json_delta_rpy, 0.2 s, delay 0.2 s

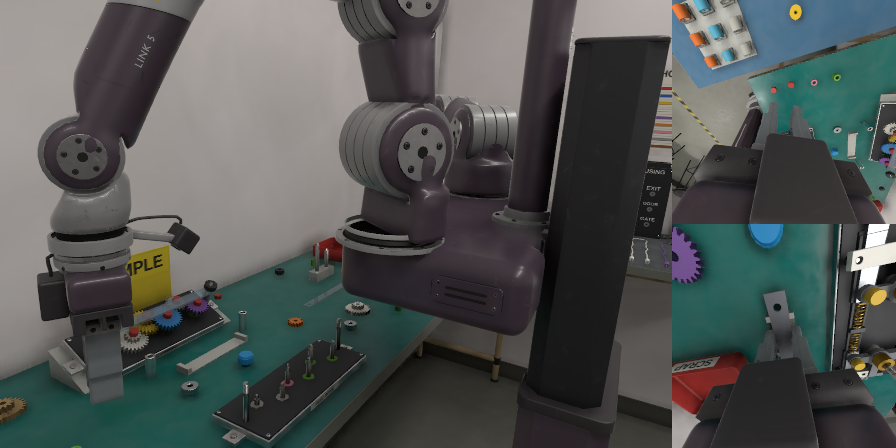R 382 -593 21, 0 0 -100, -100 0 0, 24. L 237 453 177, 0 0 -100, 89 -45 0, 20. Base. Camera -172 703 450, 50 -83 -24, -85 -52 4

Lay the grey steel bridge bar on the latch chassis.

{"right": {"position": {"x": -1.4, "y": -0.5, "z": 27.9}, "rotation": {"roll": -0.2, "pitch": 0.1, "yaw": 0.0}, "grip": 0.20}}
